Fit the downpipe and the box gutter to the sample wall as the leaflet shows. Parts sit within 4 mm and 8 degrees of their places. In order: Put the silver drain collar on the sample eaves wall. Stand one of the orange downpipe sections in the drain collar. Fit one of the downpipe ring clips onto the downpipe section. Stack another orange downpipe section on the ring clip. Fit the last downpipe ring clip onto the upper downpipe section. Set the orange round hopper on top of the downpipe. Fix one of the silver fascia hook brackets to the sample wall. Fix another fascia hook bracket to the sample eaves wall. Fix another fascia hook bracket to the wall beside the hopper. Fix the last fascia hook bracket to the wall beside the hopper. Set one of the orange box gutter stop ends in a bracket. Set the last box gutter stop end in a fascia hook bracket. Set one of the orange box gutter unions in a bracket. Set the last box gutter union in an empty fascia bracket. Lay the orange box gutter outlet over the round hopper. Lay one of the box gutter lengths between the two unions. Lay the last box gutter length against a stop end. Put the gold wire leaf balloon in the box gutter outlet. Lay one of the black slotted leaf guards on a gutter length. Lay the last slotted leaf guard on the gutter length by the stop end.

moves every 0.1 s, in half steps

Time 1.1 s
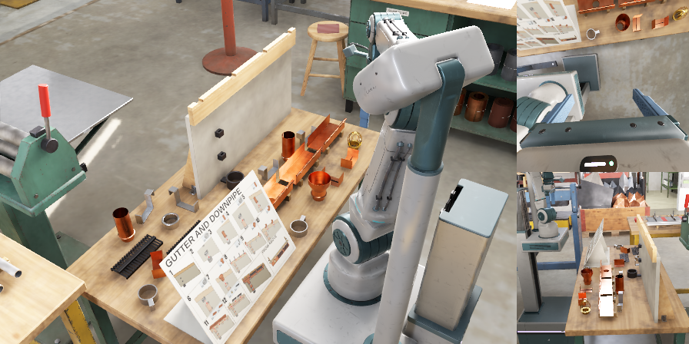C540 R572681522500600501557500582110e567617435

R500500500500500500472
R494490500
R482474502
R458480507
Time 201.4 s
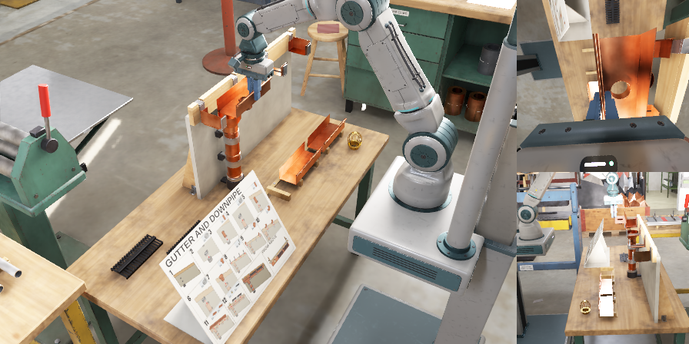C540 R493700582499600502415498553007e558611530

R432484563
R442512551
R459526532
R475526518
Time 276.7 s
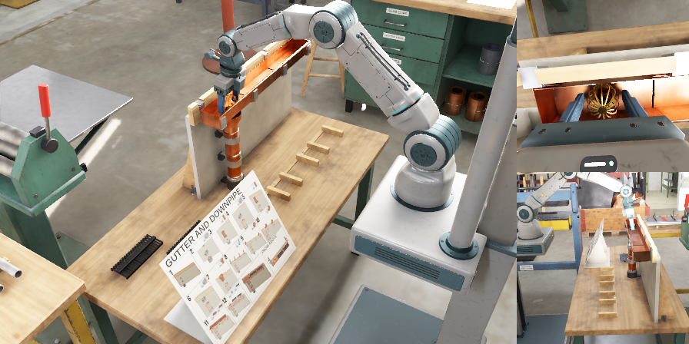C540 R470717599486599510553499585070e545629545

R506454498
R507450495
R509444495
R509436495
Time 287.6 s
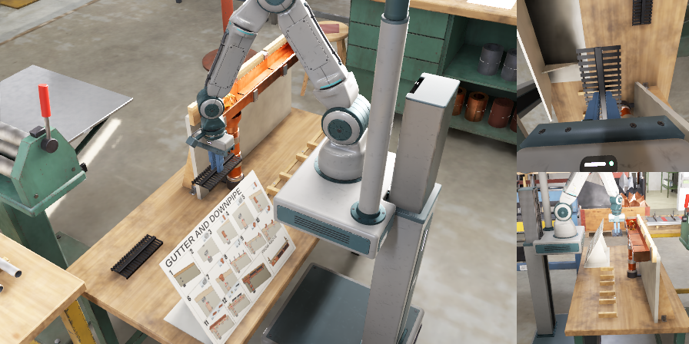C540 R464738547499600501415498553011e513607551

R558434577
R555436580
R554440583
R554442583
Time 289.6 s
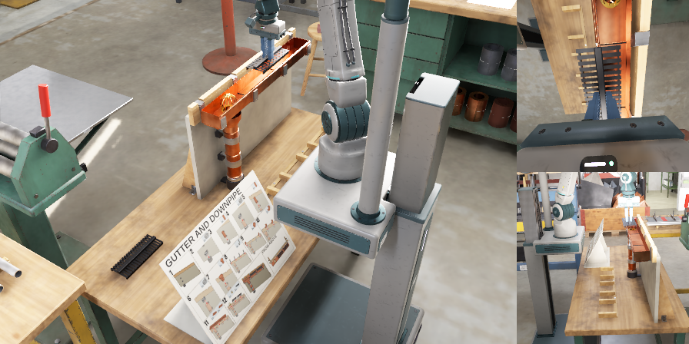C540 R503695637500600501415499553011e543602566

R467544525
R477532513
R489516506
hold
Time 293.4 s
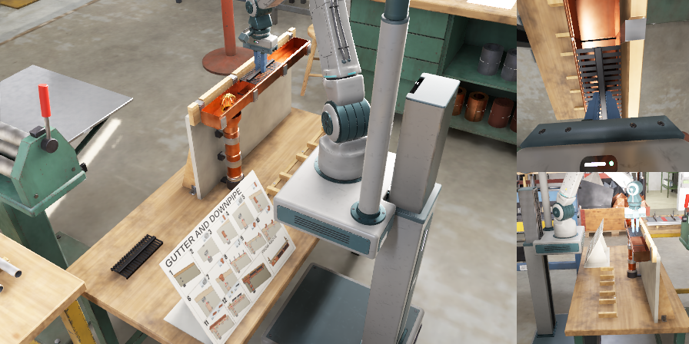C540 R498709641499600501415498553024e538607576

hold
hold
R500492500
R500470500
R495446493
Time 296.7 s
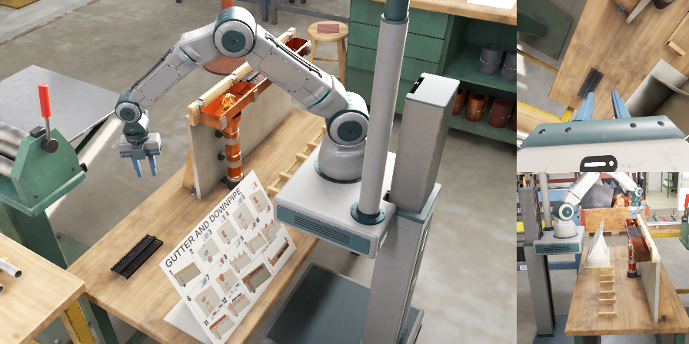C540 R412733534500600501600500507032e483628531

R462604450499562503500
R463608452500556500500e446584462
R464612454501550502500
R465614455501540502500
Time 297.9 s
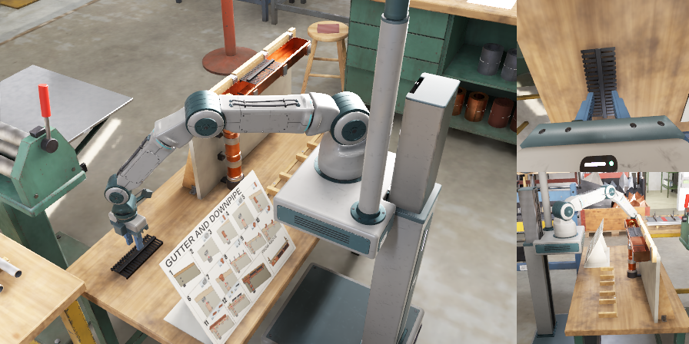C540 R396788514499600501585501447032e463673516

hold
hold
R500500500
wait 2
R500514500
R498528501
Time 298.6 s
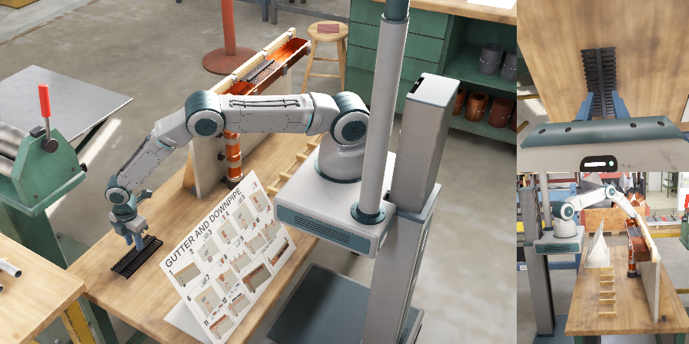C540 R395789513499600500585501448032e463673516

R498540501502500499500
R496542501
R500538500
R499526503
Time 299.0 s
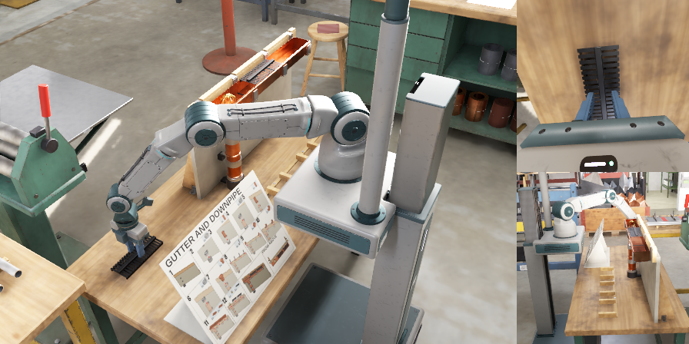C540 R395797513499600501585501448032e462681516

R498512501
hold
hold
R503500501500500500468
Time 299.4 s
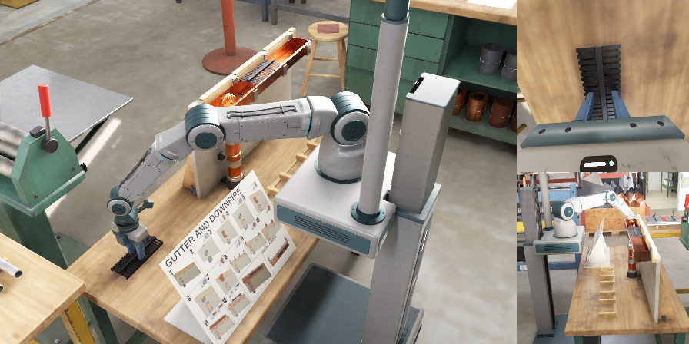C540 R395799513499600501585501448032e462683516

hold
R500500500
hold
R500498500
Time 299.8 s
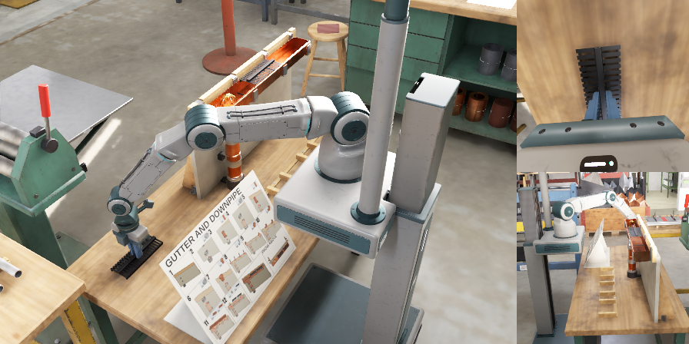C540 R395799514499600501585501448011e462683516

R500490500
R500478500
R500466500
R500460500
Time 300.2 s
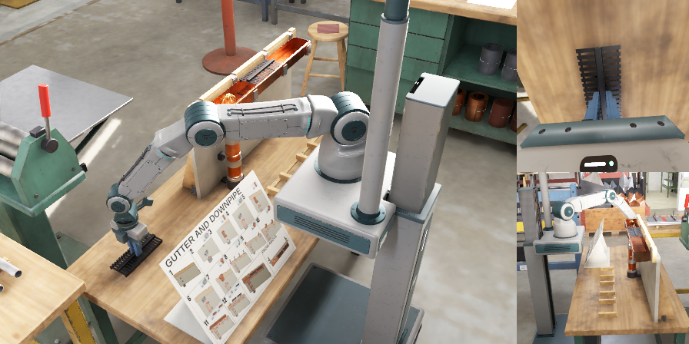C540 R395795513499600501585501448011e462679516

R501462502
R501470502
R501484502
R500494500
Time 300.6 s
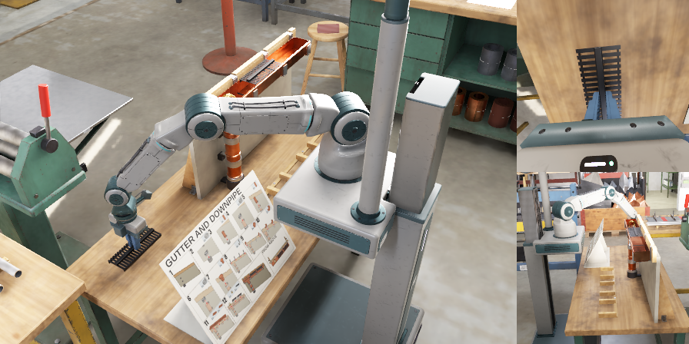C540 R395789514499600501585501448011e463674515

hold
hold
R507476502
R518452504
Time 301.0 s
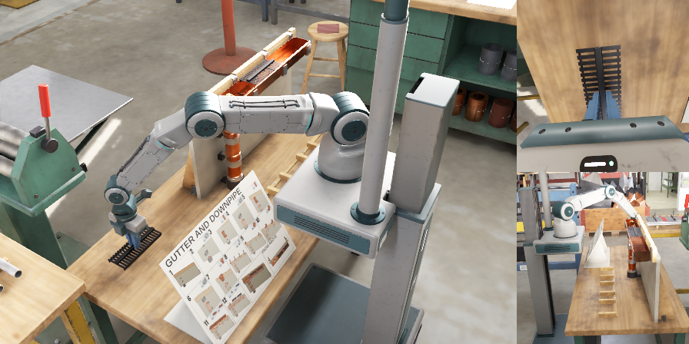C540 R396787514499600501585501448011e463673515

R539422509
R561410514
R575400519
R587398523
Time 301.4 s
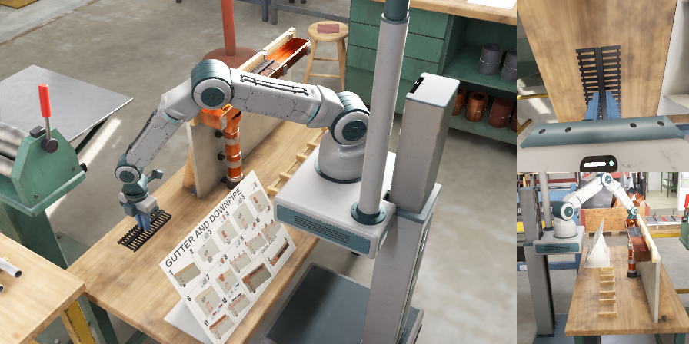C540 R408769517498600501585502447011e469652516

R595398527e567374520
R598400530e575382524
R600404534e581390524
R600406536e589398523
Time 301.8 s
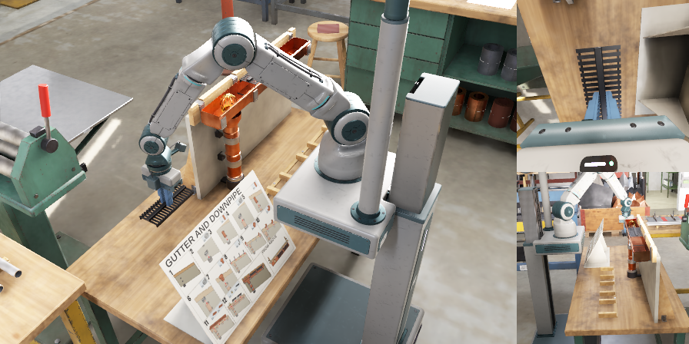C540 R428749523498600501585502447011e484628520

R604408539
R605412542
R605414547502500499500
R604418551
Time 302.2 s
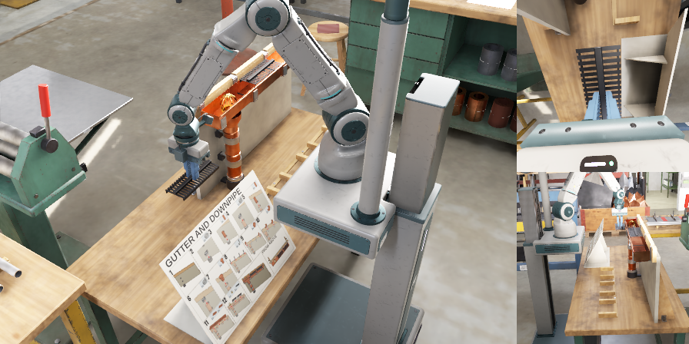C540 R448732531498600501585502447011e504610525

R604422556
R604426562499500498500
R604430568
R604436575
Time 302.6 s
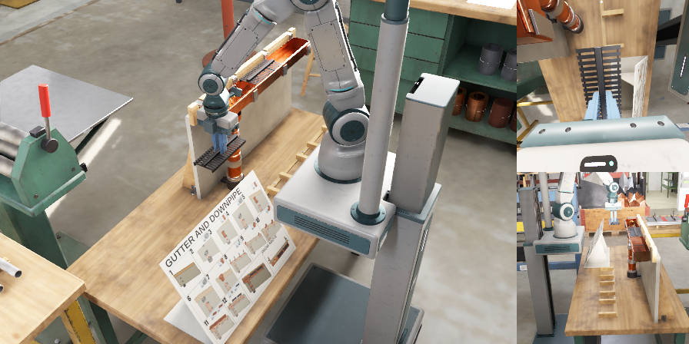C540 R469718543498600500585502447011e529598531

R601444584
R597450590
R593456598
R591462603502500499500
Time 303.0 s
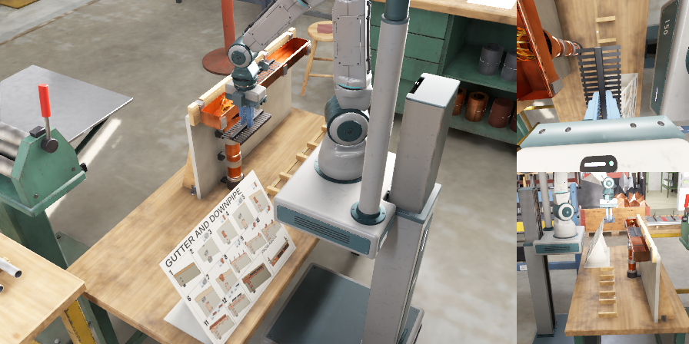C540 R489708561498600500585502447011e551594535

R587468611
R582472615
R576478621
R571482623
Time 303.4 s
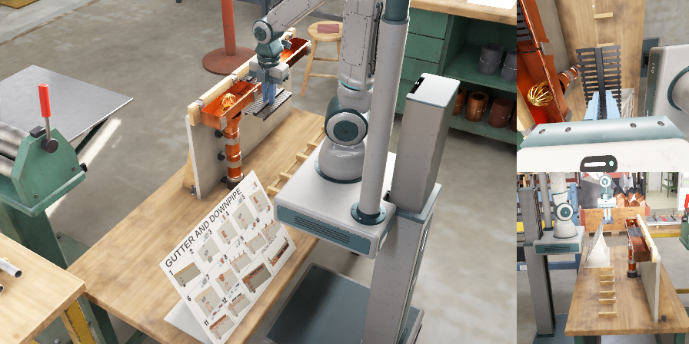C540 R505703583497600500585502447011e561594535

R566486629
R561486631
R554488636
R548490638
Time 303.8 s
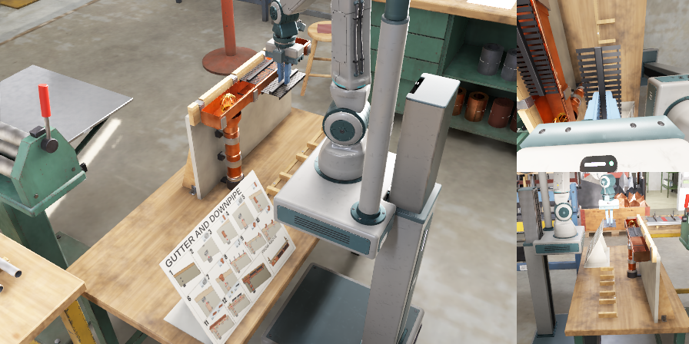C540 R516701605498600501585502447011e552595540

R543490640
R538488639e398528576
R535488641e408538587
R528488641
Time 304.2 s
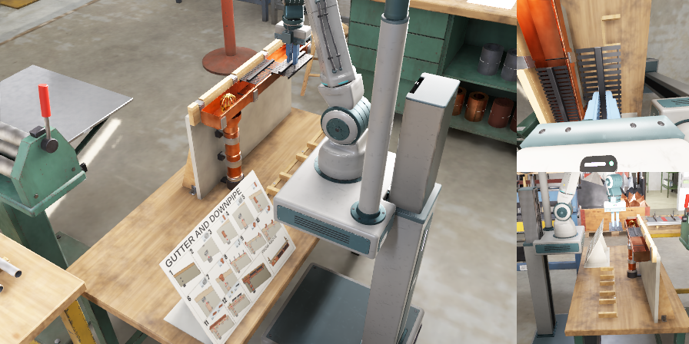C540 R525698636499600501585502447011e532600554

R522490641
R516492641
R509496640
R501502636
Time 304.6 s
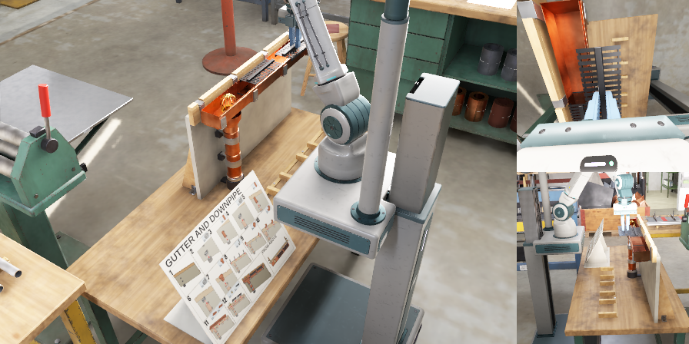C540 R528696664499600501585501447011e523612576

R493512620501500502500
R487520598
R484526566
R482526538
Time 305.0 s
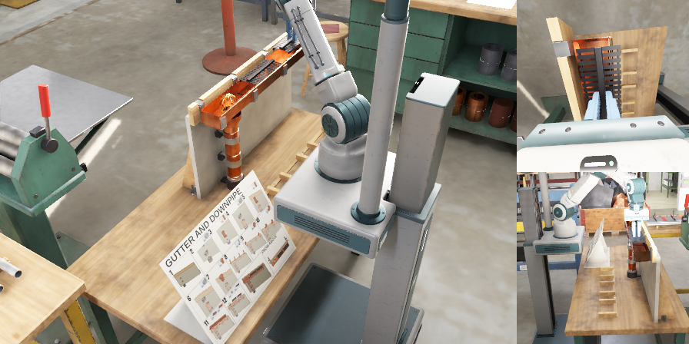C540 R526700682499600501585501448011e522626594

R488516515
hold
hold
hold
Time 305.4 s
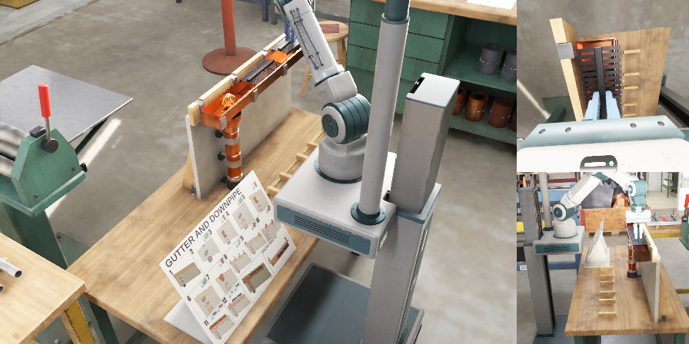C540 R525702683499600502585502448011e521628596

hold
R498500501
R500502500501500502500
R498504501
R498506501503500503500
R496508501504500505500
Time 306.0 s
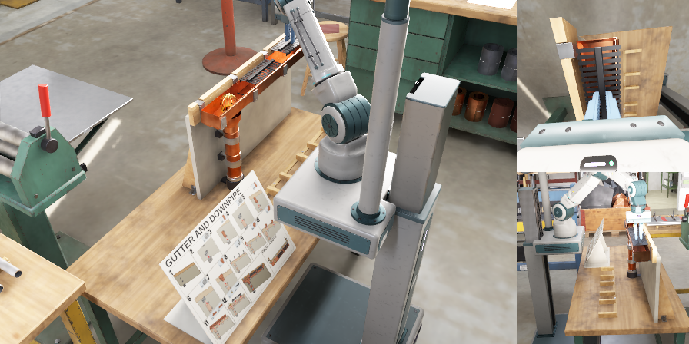C540 R525703683497600502585503448011e522628596

R496508499505500507500
R496508499505500507500
R496506501504500505500
R498506501503500503500
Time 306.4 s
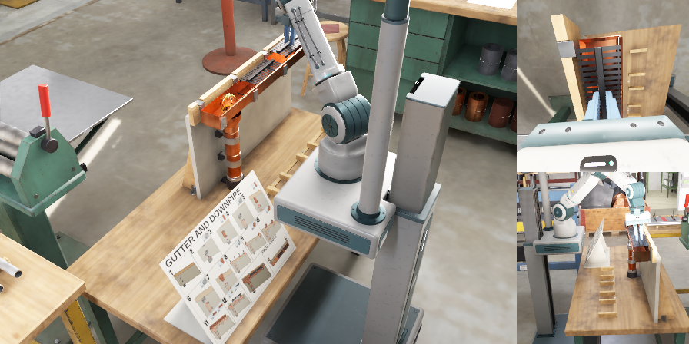C540 R524704683493600505585509448011e522626595

R500506500
R500508500
R502506499
R504506499
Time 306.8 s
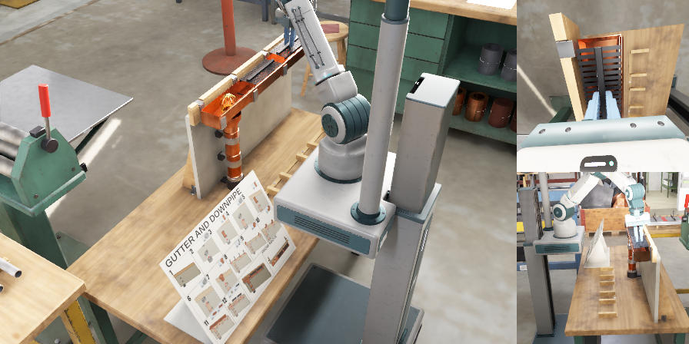C540 R524705683493600506585510448011e522626595

R503504497
R501504497499500496500
R500506500496500495500
R498508501495500493500
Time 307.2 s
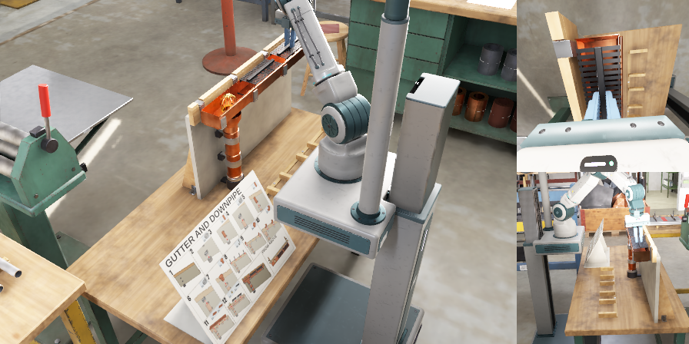C540 R524707683494600505585507448011e522627595

R499508503495500493500
R498506501
R498508501499500496500
R498506501499500496500
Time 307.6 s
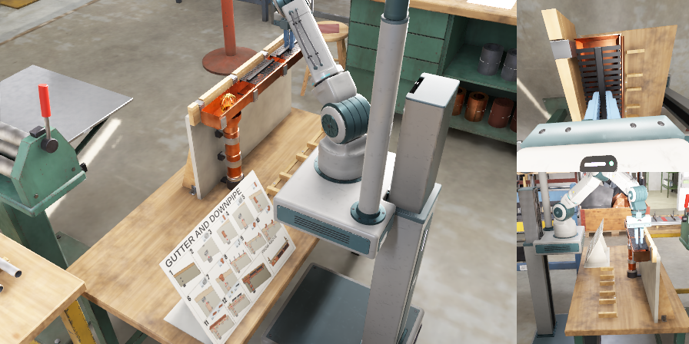C540 R524708683498600503585503448011e520629597

R498504501
hold
hold
R500500500
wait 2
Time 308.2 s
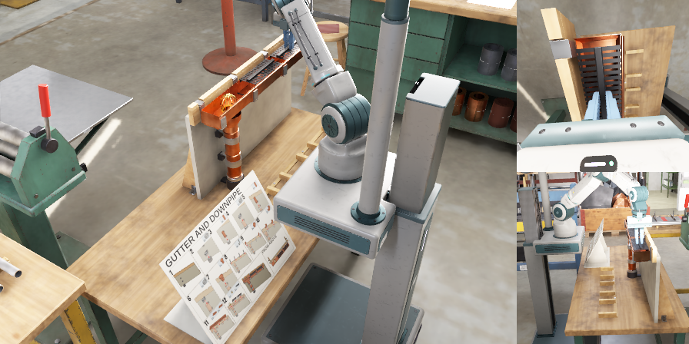C540 R524708683499600502585502448011e520630597

hold
R500500500500500500514
hold
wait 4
R500492500
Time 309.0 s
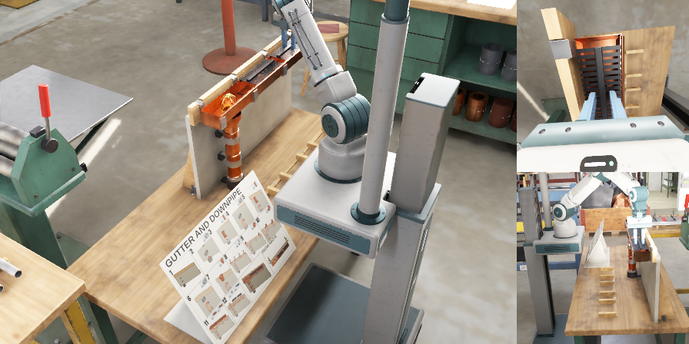C540 R524708683499600502585502448025e520630597

R500476500
R505454496
R519436487
R536430476
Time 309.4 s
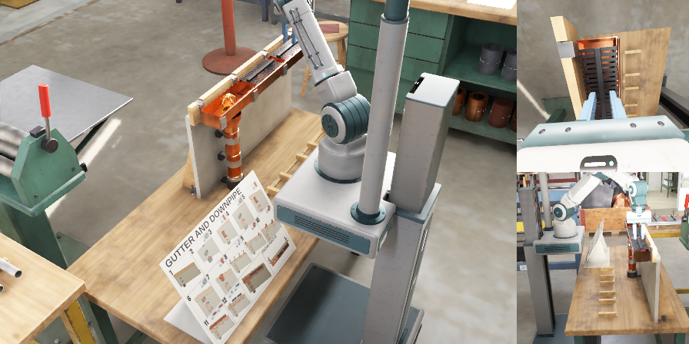C540 R525701682499600502585502448025e521627595

R558432466
R570442459500500500525
R568454460
R554464467
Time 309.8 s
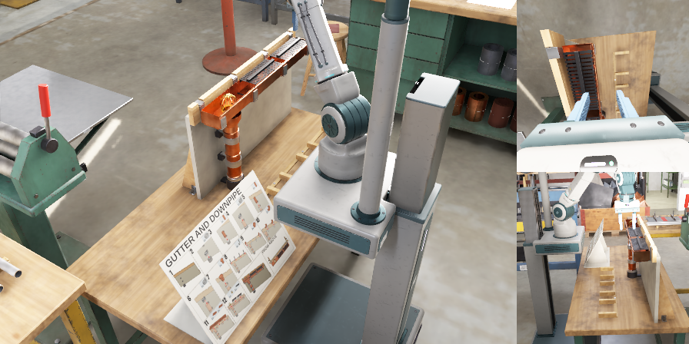C540 R536690676499600503585503448049e528617587

R539474477
R525482487
hold
R501498497
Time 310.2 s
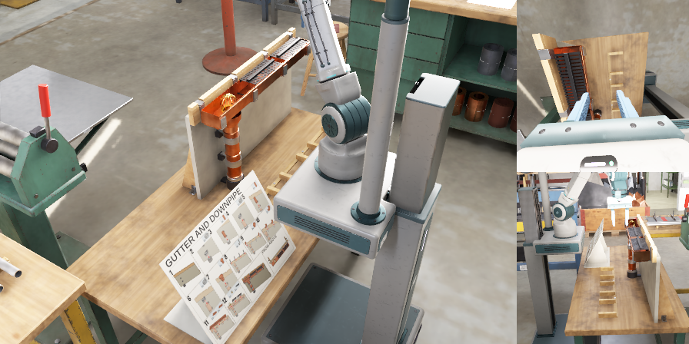C540 R543685671499600503585502447050e530614584

hold
hold
hold
hold
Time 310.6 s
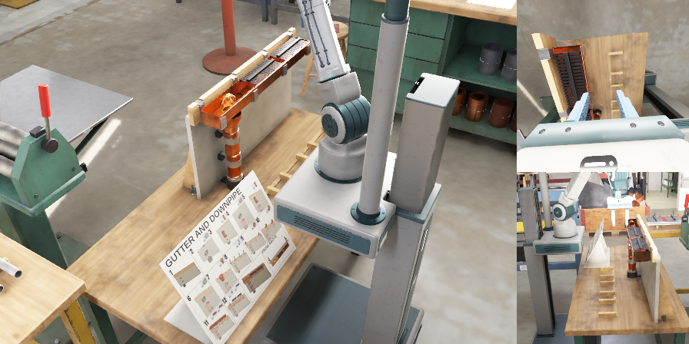C540 R543685671499600502585502447050e530614584

hold
hold
hold
hold
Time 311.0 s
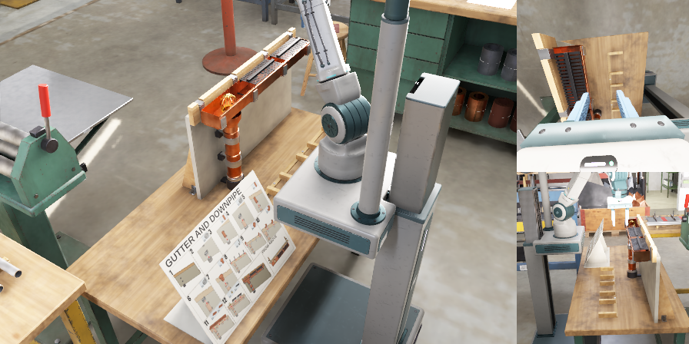C540 R543685671499600502585502447050e530614584

done
